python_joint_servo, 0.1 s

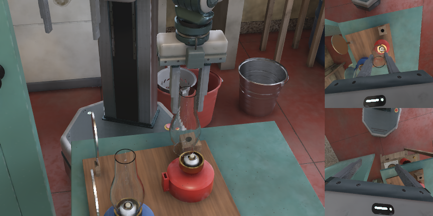R joints 99 12 -80 112 -77 98 -79, 461 36 1036, 0 0 -100, 0 100 0, 128. L joints 110 44 -107 70 105 -92 46, 707 404 1040, 0 -1 -100, -38 93 -1, 42. Torso joints 657. Camera 1416 516 1604, -76 -18 -63, -24 97 2
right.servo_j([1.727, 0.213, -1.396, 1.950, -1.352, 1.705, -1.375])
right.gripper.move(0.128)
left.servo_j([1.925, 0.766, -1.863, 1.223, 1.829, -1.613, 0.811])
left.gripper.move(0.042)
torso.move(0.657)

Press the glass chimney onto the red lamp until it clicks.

right.servo_j([1.727, 0.214, -1.396, 1.951, -1.352, 1.705, -1.375])
left.servo_j([1.905, 0.782, -1.865, 1.197, 1.808, -1.603, 0.770])
left.gripper.move(0.032)
